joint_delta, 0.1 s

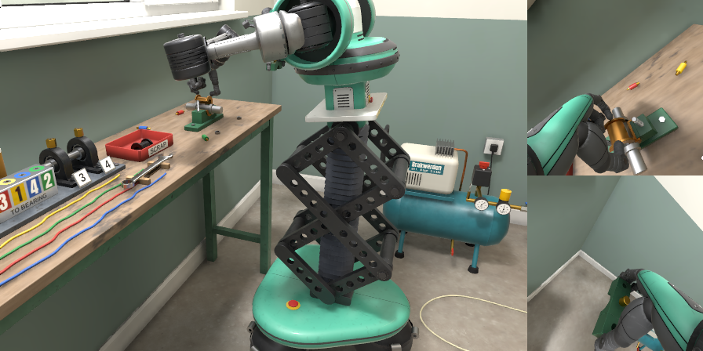R joints 131 93 -125 121 -126 105 -67, 386 -490 932, -1 0 -100, 1 -100 0, 96, tips 15 -9 123, 21 113 120, 5 111 125, -12 103 122, -29 104 103. L joints 83 25 -86 114 40 -91 86, 464 -23 894, 0 0 -100, -100 1 0, 25, tips 17 -20 107, 17 -75 107, 6 -45 63, -10 -43 56, -22 -42 51. Torso joints 229. Base. Camera -218 1233 1227, 32 -86 -40, -94 -35 1

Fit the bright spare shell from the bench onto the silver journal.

R501500502502501504500494t498522502i499474506m499479502r501500500l500500500 L498493499494498503498485t499494498i501505499m500500500r500500500l501501501 B500500500
